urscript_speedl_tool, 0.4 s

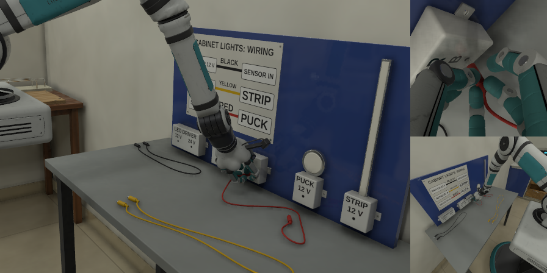R 137 442 1121, 41 75 53, -72 61 -31, 8, tips 0 -11 144, 27 -9 147, 10 8 145, -9 8 145, -27 -9 147. Base. Camera 1301, 2 29 96, 100 -5 0

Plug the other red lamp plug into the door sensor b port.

speedl(in_tool([0.000, -0.012, 0.007, 0.00, 0.00, 0.00]), a=5)
rq_move(255)
set_thumb([0.000, 0.000, 0.000])
set_index([0.000, 0.000, 0.000])
set_middle([0.000, 0.000, 0.000])
set_ring([0.000, 0.000, 0.000])
set_little([0.000, 0.000, 0.000])
set_base([0.000, 0.000, 0.000])
